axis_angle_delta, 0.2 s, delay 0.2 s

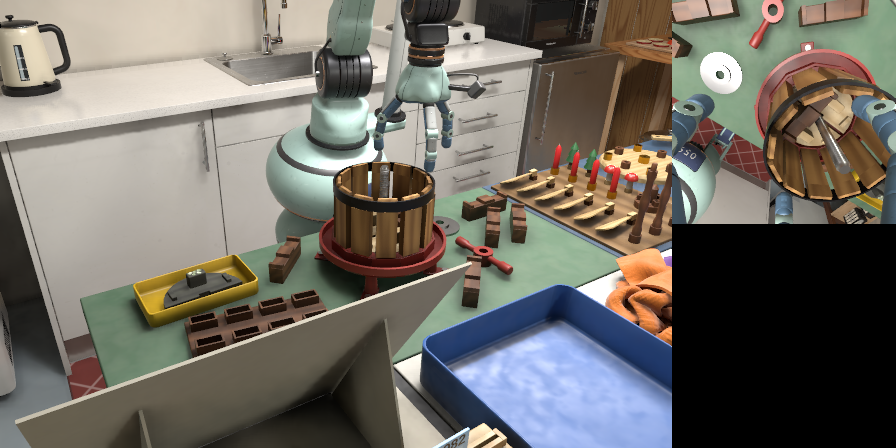R 405 -131 215, 0 -3 -100, 9 -100 3, 128, tips 0 -73 147, 62 36 147, -62 36 147. Base. Camera 1138 -778 576, -74 48 -47, 54 84 -1

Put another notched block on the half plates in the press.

position: -2.9 10.0 -2.6; rotation: -0.01 0.00 1.00 34.1; gripper: 13.1; thumb: 0.0 -0.1 0.0; index: 0.2 0.1 -0.1; middle: -0.2 0.1 -0.1
base: 0.0 0.0 0.0
